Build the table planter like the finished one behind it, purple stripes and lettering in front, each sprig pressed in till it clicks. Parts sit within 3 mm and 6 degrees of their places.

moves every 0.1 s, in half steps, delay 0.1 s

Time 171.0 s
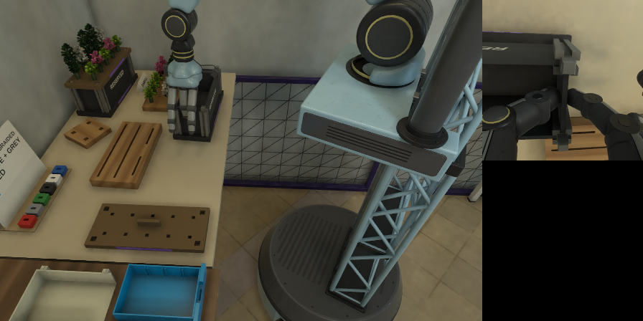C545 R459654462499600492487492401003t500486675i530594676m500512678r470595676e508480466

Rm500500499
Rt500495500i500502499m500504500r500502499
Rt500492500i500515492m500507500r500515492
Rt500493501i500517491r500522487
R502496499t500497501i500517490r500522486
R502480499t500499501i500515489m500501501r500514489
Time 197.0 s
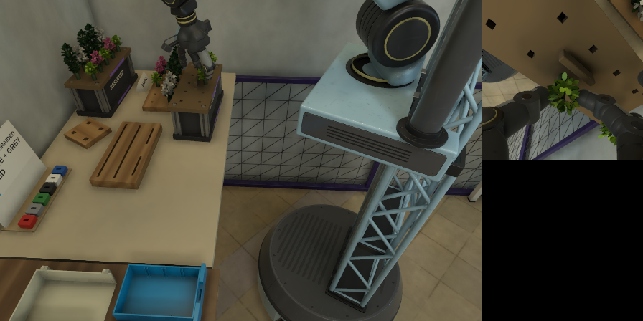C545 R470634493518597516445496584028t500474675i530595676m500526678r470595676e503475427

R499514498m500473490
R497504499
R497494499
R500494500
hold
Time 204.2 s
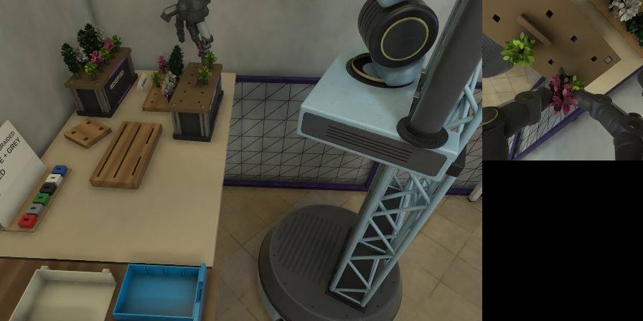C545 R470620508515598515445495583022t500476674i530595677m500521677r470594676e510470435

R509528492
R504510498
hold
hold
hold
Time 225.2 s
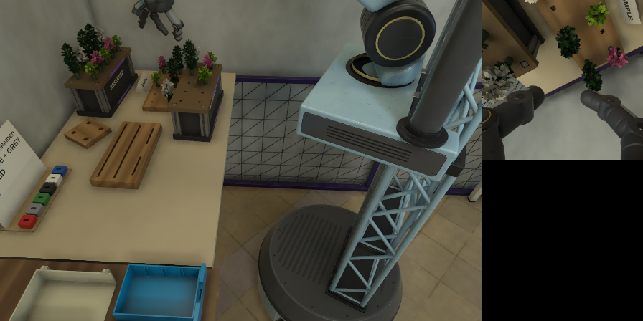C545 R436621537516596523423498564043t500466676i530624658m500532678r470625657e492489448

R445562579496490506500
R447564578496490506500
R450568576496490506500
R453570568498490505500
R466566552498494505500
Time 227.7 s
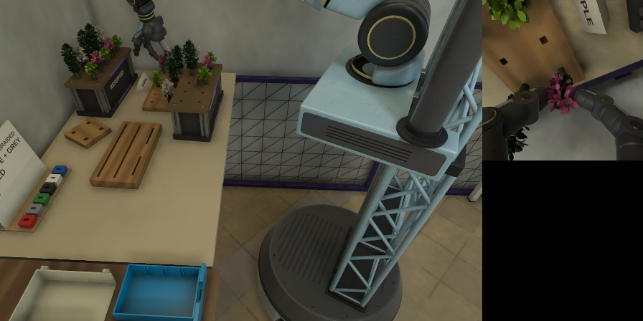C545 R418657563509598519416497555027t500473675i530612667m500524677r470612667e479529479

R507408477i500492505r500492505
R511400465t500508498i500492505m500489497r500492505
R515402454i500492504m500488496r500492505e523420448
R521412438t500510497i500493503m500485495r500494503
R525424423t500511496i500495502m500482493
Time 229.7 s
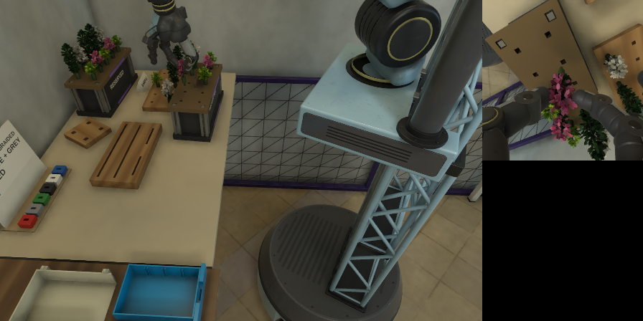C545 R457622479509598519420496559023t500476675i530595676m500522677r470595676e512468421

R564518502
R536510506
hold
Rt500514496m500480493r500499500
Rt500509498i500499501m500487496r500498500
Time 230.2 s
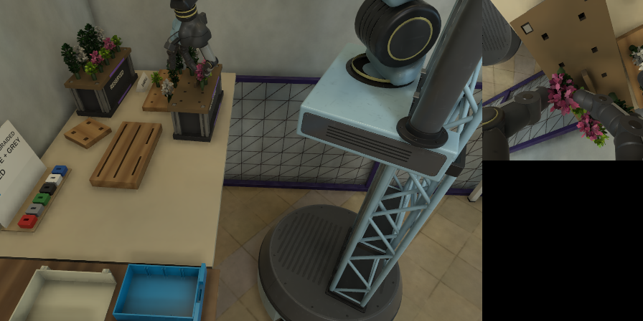C545 R468625479510598519420496560024t500475675i530595676m500523677r470595676e517465422

R500502500t500506499m500490497r500499500
R498506496504500500500i500499500
R497510493508500499500m500490497r500501500
R497510493506500499500
R500510500
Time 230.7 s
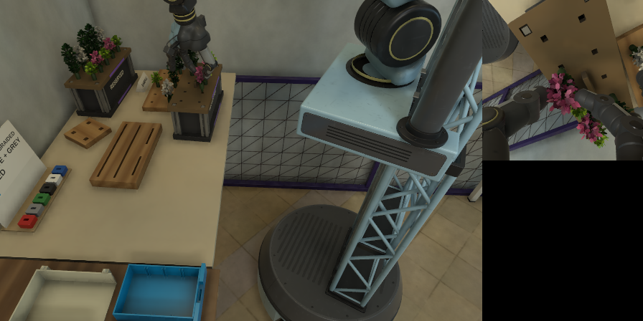C545 R468626478510597522420495560028t500473676i530593677m500525678r470594676e515466419

R503510507
R502510505
R501512502i500501500m500486495
R500516500
R500520500
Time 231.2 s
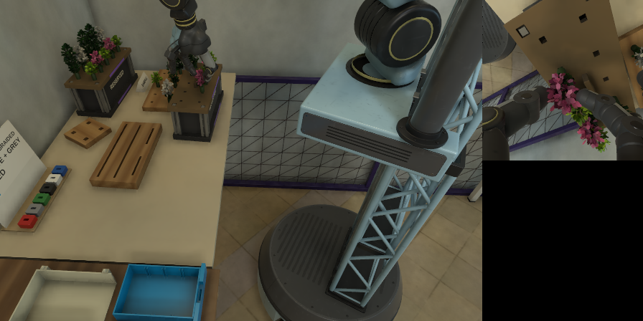C545 R468629479510597522420495560030t500473676i530594676m500527679r470594677e513468419

R499524498
R499520498t500510497m500483495
Rt500512496m500480494
R503498501t500514495m500478493
R501490502t500515495m500476492
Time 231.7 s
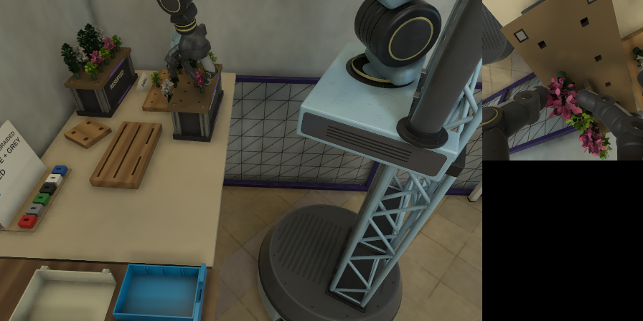C545 R468632478510597523420494560029t500474676i530595676m500526677r470594677e510470419

R501488502t500514495m500477492
Rt500509497i500499501m500485496r500499500
Rt500508497i500499500m500487496
Rm500486496
Rt500507498m500489497r500501500
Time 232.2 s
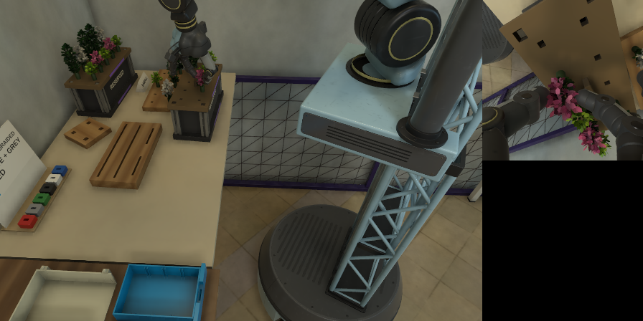C545 R468631479510597522420494560029t500473676i530594677m500526678r470593677e512469419

R500504500t500503499i500501500m500496499
R500510500t500501500m500501500r500500501
Rt500499500r500499500
R500502500m500501500
R500500500t500499500
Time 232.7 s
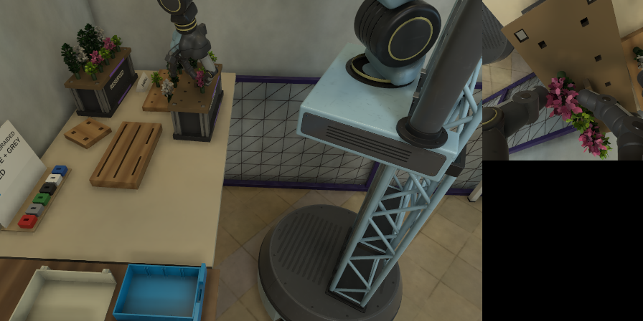C545 R468632479510597522420494560032t500472676i530594677m500528678r470593677e511469419

Rt500497500m500502500
R500498500t500494500i500509496m500505500r500509496
R500482500t500494500i500517491m500504500r500520489
R500460500t500496500i500521487m500502500r500518490
R492440508t500499500i500519487r500516490
R481428521502500499500i500513490r500513491
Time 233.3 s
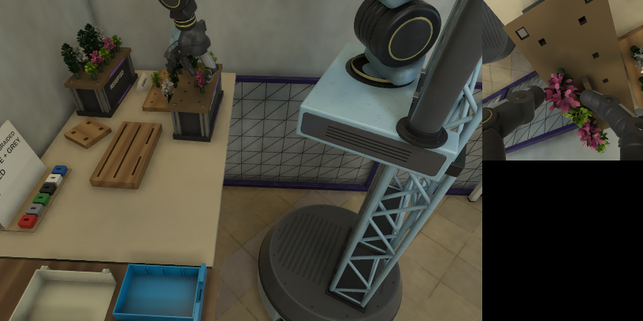C545 R468628478510597522420494560042t500466676i530609669m500532678r470609669e514467419

R456446543503498497500i500509493r500511492
R431476563503498497500r500508494
R417506575502498495500i500503497r500504496
R417524575503496497500e422558526
R421530574504496498500i500501499r500502498
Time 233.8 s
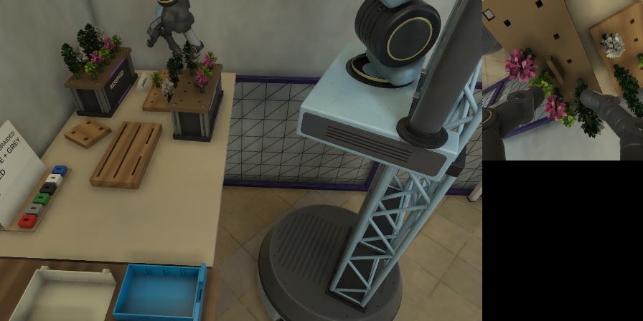C545 R455618491512596524419495559043t500466676i530624658m500532678r470623658e511469423

R421530574505496498500
R420532577
R420534576504498498500
R425534579504496498500
R433534582504496498500
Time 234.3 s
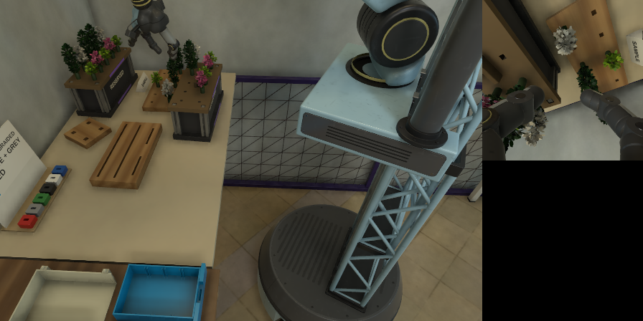C545 R434626511515595527418497557043t500466676i530625657m500532678r470622659e491487433

R468536586504496500500
R512538587504498500500
R542528567503498501500r500503497
R553516540
R538506516
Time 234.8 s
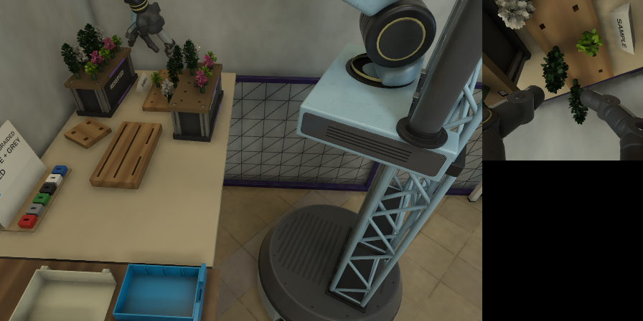C545 R429635533516594530416498555043t500466676i530625657m500532678r470623659e483500446

hold
R502500499502500499500
hold
hold
R500512500
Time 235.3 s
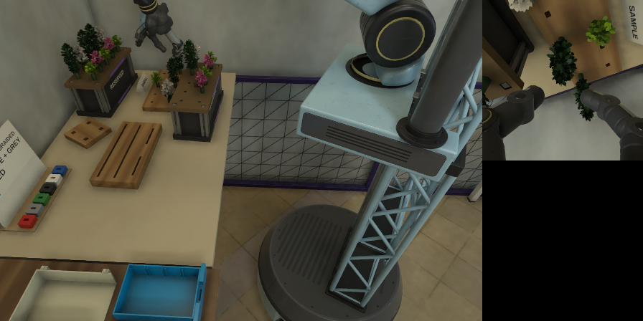C545 R434636535516594530416497554043t500466676i530625657m500532678r470622659e484498447

R503528501
R503538501
R503540501t500502500m500498500r500502498
R500538500t500505500m500495500
R500532500t500506500m500494500
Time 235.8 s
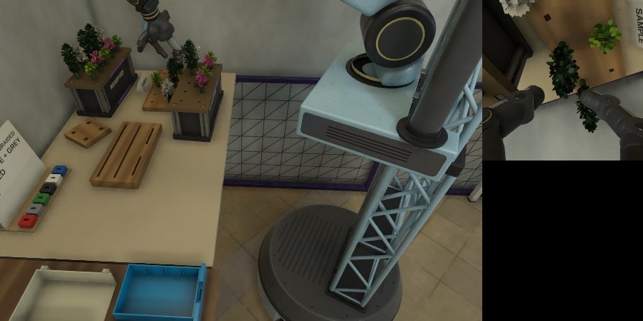C545 R434643535516594530416497554042t500466676i530625657m500532678r470622659e482502448

R500520500t500506500m500494500r500503497
Rt500506500m500494500
Rt500505498i500499501m500492497r500503497
Rt500511496i500494505m500482493r500499500
Rt500517493i500493506m500473489r500496503
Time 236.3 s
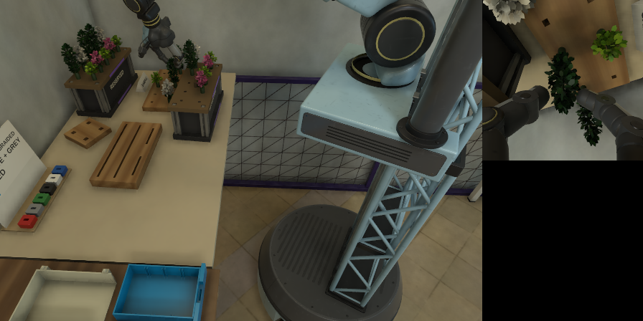C545 R434647535516594531416497554031t500472676i530625657m500527679r470621661e480505449

Ri500493506r500494505
Rt500517494i500492506r500495504
R500482500i500492506r500496503
R501460497i500492506
R506434484i500492505r500497502
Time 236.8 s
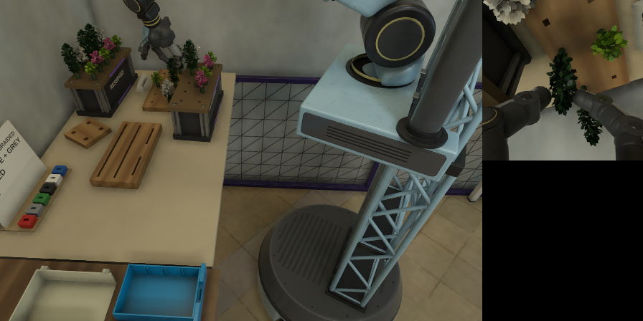C545 R434646535516594531416497554024t500475675i530614666m500522677r470612668e481504449

R512420467500502500500i500492505
R515416445
R520422430501504497500i500494503r500499501
R522430421501504497500e539444430
R524434415499504498500e543446433
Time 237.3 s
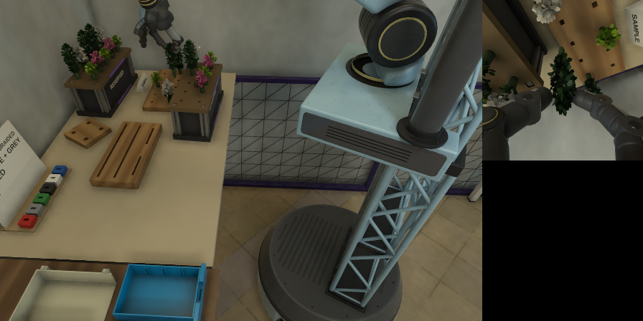C545 R437627524516594531417496555023t500476675i530604672m500522677r470609670e490489439

R527438412499504498500i500496502
R531440412499504498500
R541454414499506498500i500496502
R553470422
R556498447
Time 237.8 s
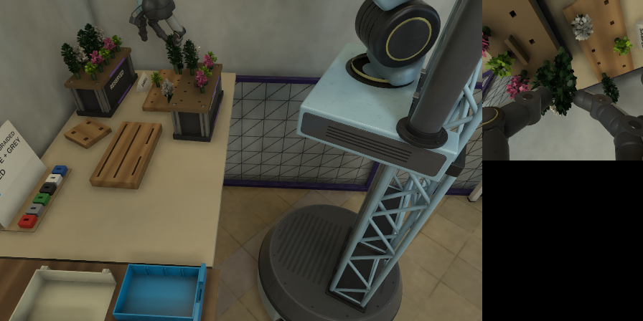C545 R445611501517594530419496558023t500476675i530598675m500522677r470606672e504474423

R547520477499502498500
R529524496
Ri500498500
hold
R500500500
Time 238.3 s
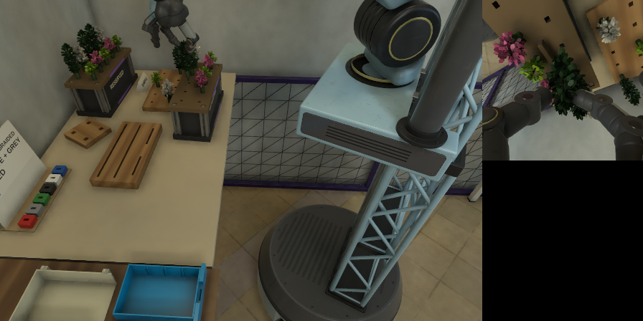C545 R455613494518594530420497559024t500475675i530595676m500523677r470606672e509470419

hold
hold
R498502501
R498508501503500501500
R499510503
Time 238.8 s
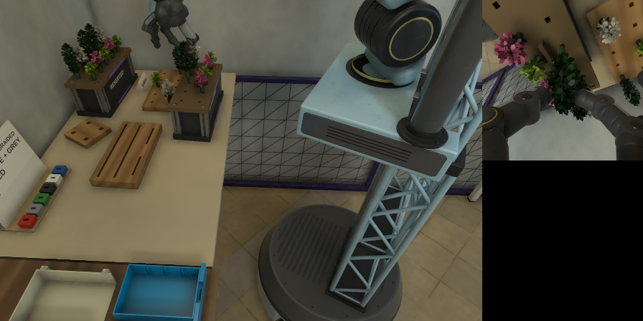C545 R455613494518594530420497559027t500474675i530594676m500524677r470606672e509471419

R503510503
R504510505
R502510505
R501512502
R500516500
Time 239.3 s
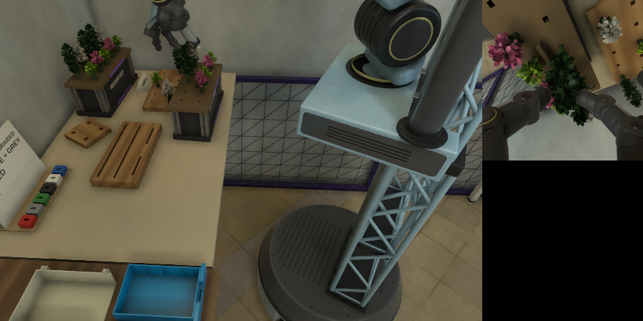C545 R455616495518594531420496559029t500474675i530594676m500526678r470606672e507472419

R500522500
R500522500
R500516500
R500514500
R500504500
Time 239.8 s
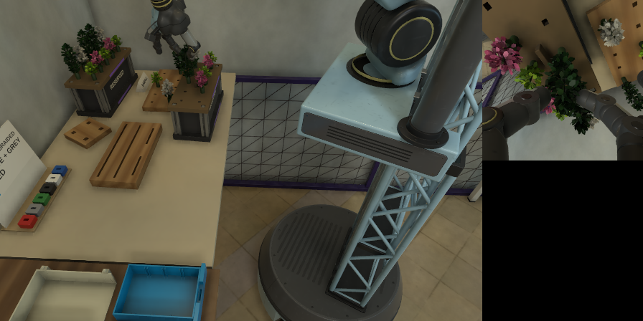C545 R455619495518593531420496559029t500474675i530594676m500526677r470606672e505473419

R500494500
R500494500
hold
hold
R500500500t500512497m500481494
R500502500t500503499m500494499r500501500
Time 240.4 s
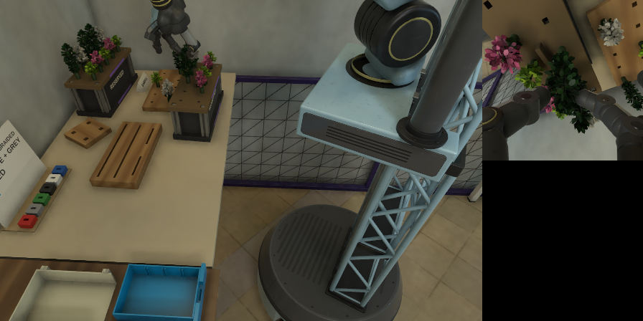C545 R455618495518594531420496559029t500473675i530594676m500526678r470606672e506473419

Rt500499500m500501500
hold
Rt500499500r500500501
Rm500500499r500498502
Rt500497500i500502499m500503500r500501500
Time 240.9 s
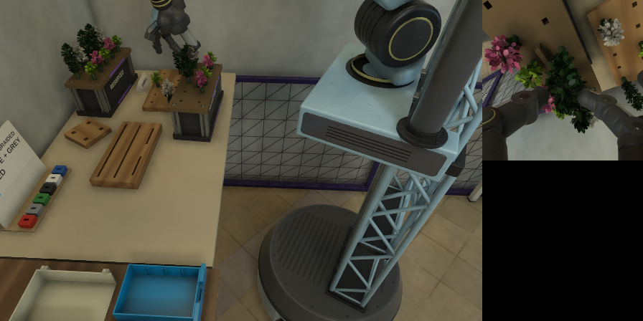C545 R455619495518594531420496559033t500471676i530594676m500528678r470607671e506473419

R500484500t500496500m500504500
R500462500t500496500
R498440505498502501500i500512494m500501500r500508494
R491430510498504501500i500516491r500511492
R471454533496510502500i500521488r500509494
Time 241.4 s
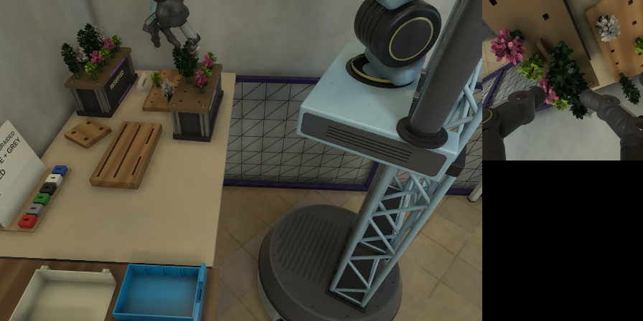C545 R455611495518594530420496560041t500467676i530598674m500531678r470607671e510470419

R450494555495516502500i500517488r500514489
R438538569493520503500i500512491r500510492
R441562565493520505500i500506495
R446570561496518506500i500505496r500504496
R447572558496518506500i500505496r500503497e431572548
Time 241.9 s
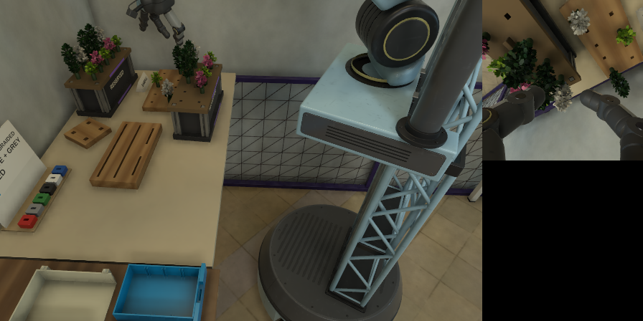C545 R443612508519595523429497571041t500467676i530619662m500531678r470622660e500478430

R445576559497518508500i500503497
R447576558495518509500r500505496
R448574560495518509500i500502498
R448574560497518508500i500504496r500503497
R448576556497516508500
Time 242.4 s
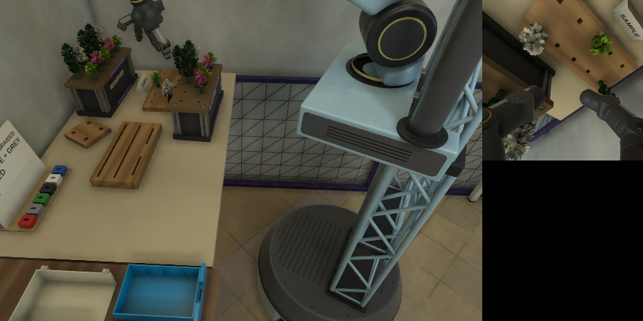C545 R429631524518597516443497582041t500467676i530621660m500531678r470624658e483499445

R450576555497516508500
R461566545497514508500
R472554532499510507500i500503497
R485530515
hold
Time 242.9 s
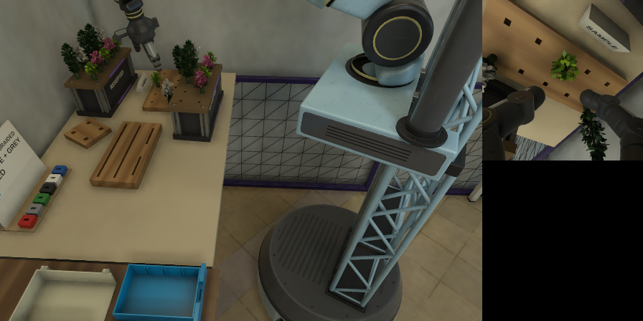C545 R417650536515598511454497589041t500467676i530622660m500531678r470625657e475519459

R498502501
hold
Ri500503497
R500512496
R498526495
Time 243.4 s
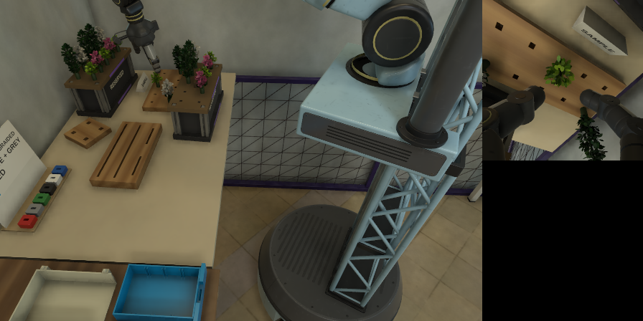C545 R416651537514598511455496589041t500467676i530621660m500531678r470625657e475520460

R498540495i500503497
R498542496t500501500i500505496
R499538498t500504500m500496500
R500532500t500505500m500492500
R500520500m500495500
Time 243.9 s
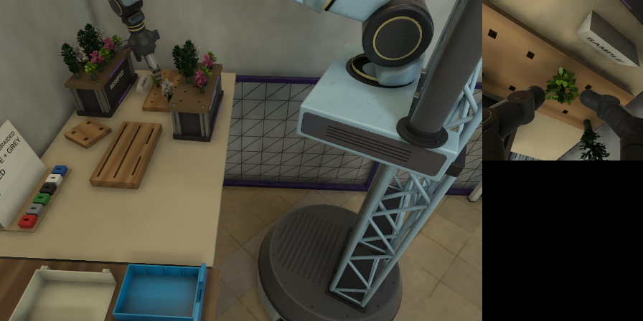C545 R416660536514598511455496589040t500468676i530621660m500531678r470625657e473526460

R500506500t500505500m500495500
Rt500504499i500501499m500493498r500499501
Rt500510497i500498502m500483494r500493506
Rt500516494i500494505m500474489
Ri500491507m500475490r500492506
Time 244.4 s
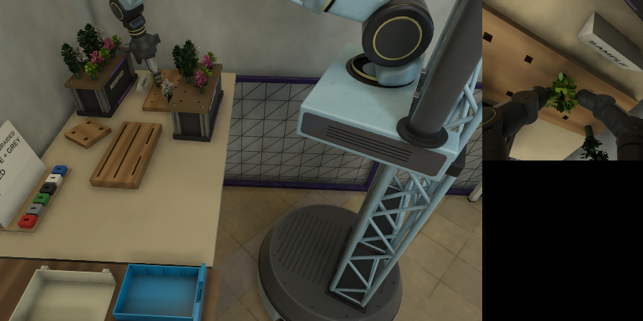C545 R416663536514598511455496589031t500472676i530622660m500526678r470623658e472527461

R500498500t500517494i500491507m500475491r500492506
R501482497i500494504m500477492r500492506
R502460495i500497502r500492505
R507434477r500492505
R512418458i500501499r500492505e519430454
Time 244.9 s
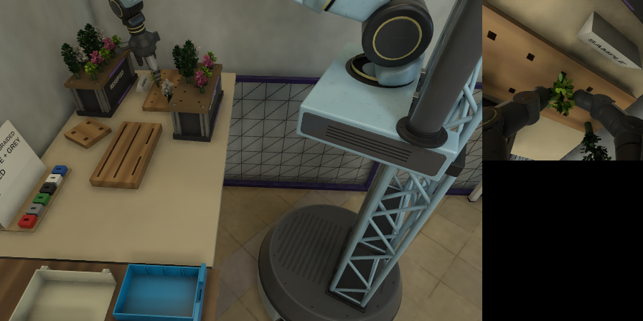C545 R416659536514598511455496589024t500474675i530607671m500521677r470611668e473524460

R516408443r500492505e525420443
R522408436499498498500r500492505e532418443
R530416430499496498500e538416442
R536426423499492498500e543418440
R546442415499488498500e548422440
